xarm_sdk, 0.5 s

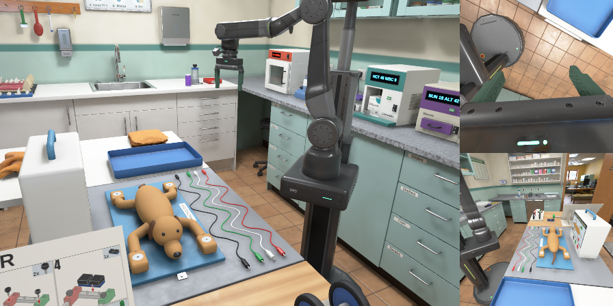R 23 -440 344, 4 0 -100, -11 -99 0, 106. Base. Camera 1307 224 583, -83 -42 -35, -46 89 2
arm.set_servo_cartesian([22.6, -440.0, 343.5, -179.7, -2.3, -6.4])
arm.set_gripper_position(821)
base.move(0.0, 0.0, 0.0)

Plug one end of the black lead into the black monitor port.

arm.set_servo_cartesian([132.5, -431.9, 307.0, -180.2, -10.4, -25.0])
arm.set_gripper_position(232)
